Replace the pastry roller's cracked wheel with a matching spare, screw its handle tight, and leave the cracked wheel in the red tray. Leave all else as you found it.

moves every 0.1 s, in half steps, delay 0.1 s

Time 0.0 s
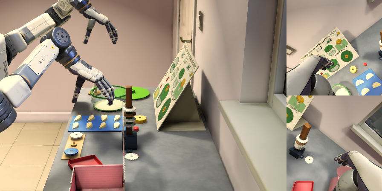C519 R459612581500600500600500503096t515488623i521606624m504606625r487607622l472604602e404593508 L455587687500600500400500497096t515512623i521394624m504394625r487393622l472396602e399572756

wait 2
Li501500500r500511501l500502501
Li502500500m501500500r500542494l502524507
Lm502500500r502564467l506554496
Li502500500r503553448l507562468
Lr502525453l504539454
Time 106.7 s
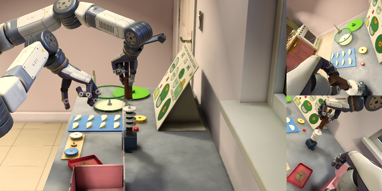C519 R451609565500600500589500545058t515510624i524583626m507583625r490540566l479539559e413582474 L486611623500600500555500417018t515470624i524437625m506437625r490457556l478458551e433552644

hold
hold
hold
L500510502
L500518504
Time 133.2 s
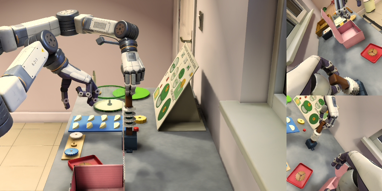C519 R450609565500600500589500545058t515510624i524583626m507583625r490540566l479539559e413582474 L486618623500600500494500600017t515468624i524437625m507437625r490457556l478458551e424573696

L500502500500622500500
L500502500500622500500
L500502498502622500500e547496361
L500500498502612500500
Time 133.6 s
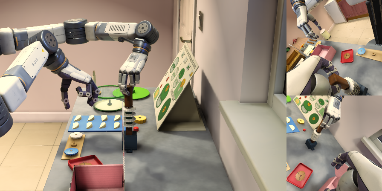C519 R451609565500600500589500545058t515510624i524583626m507583625r490540566l479539559e413582474 L486618623500600499567501574017t515468624i524437625m507437625r490457556l478458551e435576674

L500502498502590500500e520484388
L500502500502558500500t502479493i498510497m499511496e507478427
L500500502t499500500i500500501m500501500
L500500504504494498500t500502500i500498500m500498500
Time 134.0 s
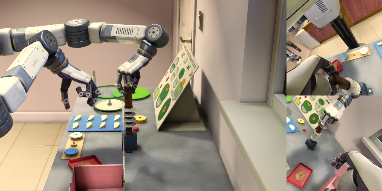C519 R451608565500600500589500545058t515510624i524583626m507583625r490540566l479539559e413582474 L486618622500600498592501539018t515469624i523436625m506436625r490457556l478458551e437572659

L502502504504466500500t500504500i500496500m500496500
L502502504502436500500t500509499i500490499m500491499r500501502l500501501
L502502502500408500500t500510500i500491500m500490500r500503503l501502505
L500498502500388498500t500507500i500496500m500495500r500502506l500501503e460490634
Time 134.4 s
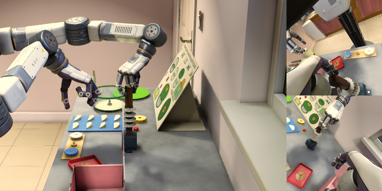C519 R451609565500600500589500545058t515510624i524583626m507583625r490540566l479539559e413582474 L487619622500600500573500568035t515477624i524427625m506428625r490459558l478459552e435573671

L498498502500378500500t500502500r500501504l501502505
L498496502498378500500t500499500l500501504e439470622
L498498500498376500500r500500502
L500498500498382498500t500500501r500500502e439446580
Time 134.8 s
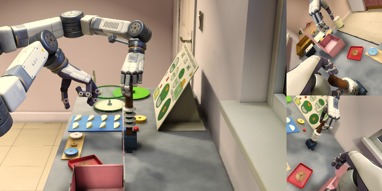C519 R451608565500600500589500545058t515510624i524583626m507583625r490540566l479539559e413581474 L486618623499600501502499600037t515479624i523428625m506427625r490460562l478461558e425568694

L500500498500390498500r500500502l501500501
L500498500500400498500r500500502l501500501
L500498498498408498500r500500502e466412499
L500498498498418498500r500500502e473394470
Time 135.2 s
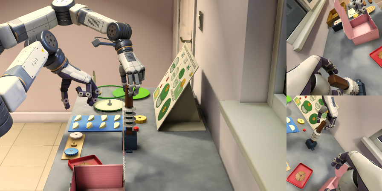C519 R450609565500600500589500545058t515510624i524583626m507583625r490540566l479539559e413582474 L486619623500600500439500579038t515480625i523428625m506427625r490460565l479461559e417555700

L500500498500420500500
L500500498500422500500
L500500500500420500500e492428436
L500498500500420500500e504468455
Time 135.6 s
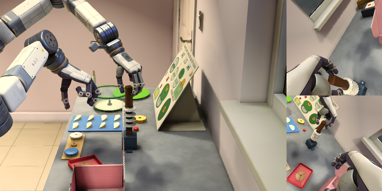C519 R450609565500600500589500545058t515510624i524583626m507583625r490540566l479539559e413582474 L486619622500600500408500540038t515480625i523428625m506427625r490460566l479461559e413536689

L500500500500408500500e523510472
L502500500498392500500e541532466
L502500500498382500500
L502500498500378500500
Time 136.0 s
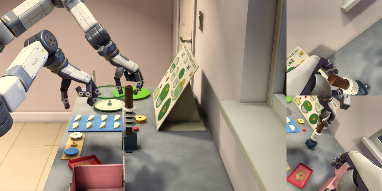C519 R451609565500600500589500545058t515510624i524583626m507583625r490540566l479539559e413582474 L486618623500600499403500475038t515480625i523428625m506427625r490460566l479461559e419539682

L500500496502378500500
L500500496500378500500e548534411
L500500500500376502500e551560427
L500504502498376504500
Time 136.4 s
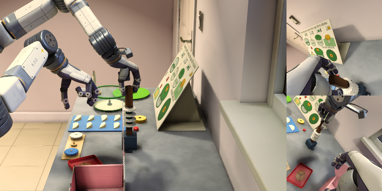C519 R450608565500600500589500545058t515510624i524583626m507583625r490540566l479539559e413581474 L487618622501600500450500413038t515480625i523428625m506427625r490460566l479461559e428543665

L498504502498378504500
L498502498500380502500t500496500i500503500m500503500e523542422
L498500496500398500500t500494500i500504500m500505500
L500500496502420500500i500504500
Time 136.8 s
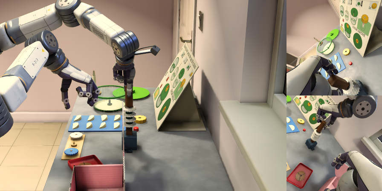C519 R451609565500600500589500545058t515510624i524583626m507583625r490540566l479539559e413582474 L486618622500600500525500403032t515477625i523430625m506429625r490460566l479461559e433552651

L500500500500452500500t500496499i500501500m500501500
Lt501489497i500505499m500505498r500500498l500500499
L500500502t500497499i500501500m500501500r500500501l500501500
Lt500492498i500504499m500504499r500500499l500500499
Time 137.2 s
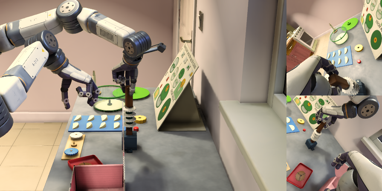C519 R451609565500600500589500545058t515510624i524583626m507583625r490540566l479539559e413582474 L486618623500600500545500411021t516469623i524433625m506433624r490460565l479461559e434556649

Lt502481494i499509498m499510497r500499498l500500498
Lt504466485i498517494m499517493r500500497l501500497
Lt504465483i498518494m499518492r500500497l501499497
Lt504464482i497520493m499519491r500500497
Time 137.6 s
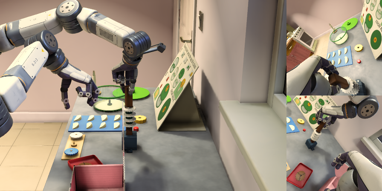C519 R451609565500600500589500545058t515510624i524583626m507583625r490540566l479539559e413582474 L486618622500600500545500411017t516467623i524435625m506434624r490460563l479461556e434556649

Lr500500497l501499498
Lm499520491r500500497l500500498
Ll500500498
Lr500499497l500500498
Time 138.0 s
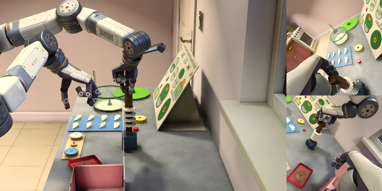C519 R451609565500600500589500545058t515510624i524583626m507583625r490540566l479539559e413582474 L486618622500600500545500410017t515467623i522435625m505435624r490460559l479460554e434556649

hold
L500500500500508500500m501518492l500499498
L500500500500528500500
L498500500500556500500r500499499e488468523
L498502502500588500500
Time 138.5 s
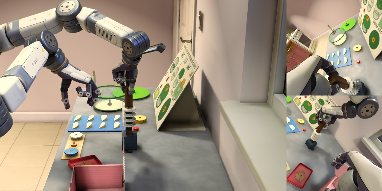C519 R451609565500600500589500545058t515510624i524583626m507583625r490540566l479539559e413582474 L487618622500600500534500406017t516467623i522435625m506435624r490459557l478459551e433553651

L498502502500610500500
L500502502500622500500r499499499l500499500
L500502500500622500500e477478595
L500502500500624500500
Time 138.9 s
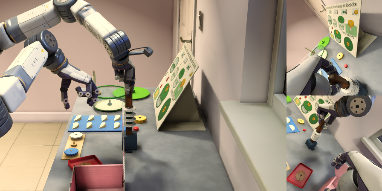C519 R450609565500600500589500545058t515510624i524583626m507583625r490540566l479539559e413582474 L486618623500600500465500406017t516467623i522435625m506435624r490458556l478458551e429546665

L500502500500624500500
L500502502500622500500e462506608
L500502500500622500500
L500502500500622500500e459528602
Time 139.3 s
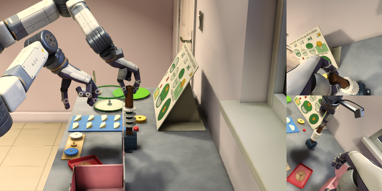C519 R450609565500600500589500545058t515510624i524583626m507583625r490540566l479539559e413582474 L486618623500600500408500461017t516467623i522435625m506435624r490457556l478458551e422547685

L500502500498618500500
L502502502498606500500
L502502502498594500500e479538552
L502502502498584500500
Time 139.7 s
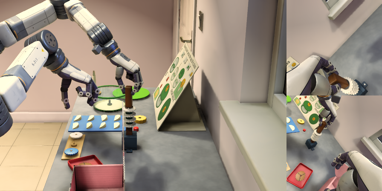C519 R450609565500600500589500545058t515510624i524583626m507583625r490540566l479539559e413582474 L486618622500600500406500534017t516467623i522435625m506435624r490457556l478458551e417554699

L502502500500574500500
L502502500500566500500
L502502500500566500500
L500502502500566500500t502464482m499519491
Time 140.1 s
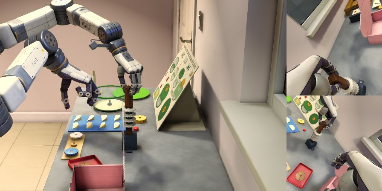C519 R450609565500600500589500545058t515510624i524583626m507583625r490540566l479539559e413582474 L486618622500600500432500573017t516467623i522435625m506435624r490457556l478458551e417563703

L500502500500568500500
L500502500500568500500e522540482
L500502498500568500500
L500502500500568500500
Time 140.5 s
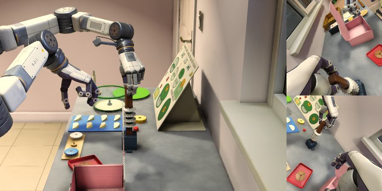C519 R450609565500600500589500545058t515510624i524583626m507583625r490540566l479539559e413582474 L486619623500600500470500595017t515467623i522435625m507435624r490457556l478458551e421571700

L500502500500568500500e532522457
L500502500500566500500
L500502500500566500500
L500502500500568500500
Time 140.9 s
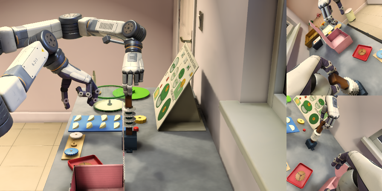C519 R451609565500600500589500545058t515510624i524583626m507583625r490540566l479539559e413581474 L486619623500600500513500599017t515467623i522435625m507435624r490457556l478458551e427575691

L500502500500568500500
L500502498500568498500e532496429
L500502498500566498500
L500500500502566500500
